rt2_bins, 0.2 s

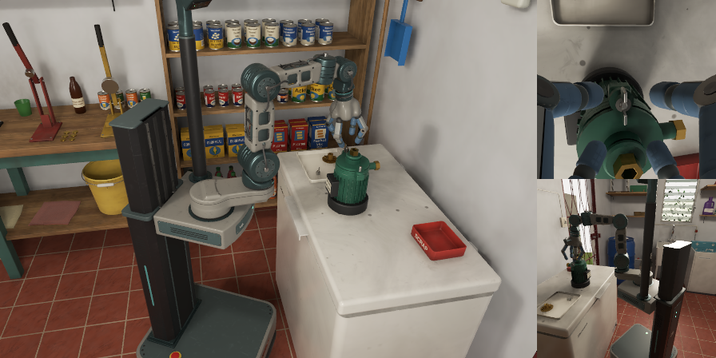R 455 328 254, 14 14 -98, 95 -29 10, 62, tips 0 -41 157, 41 0 157, 0 41 158, -41 0 158. Base. Camera 589 -1018 927, -25 80 -54, 95 31 1

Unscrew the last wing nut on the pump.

0 128 128 128 128 128 127 156 128 128 128 128 128 128 128 128 128 128 128 128 128 128 128
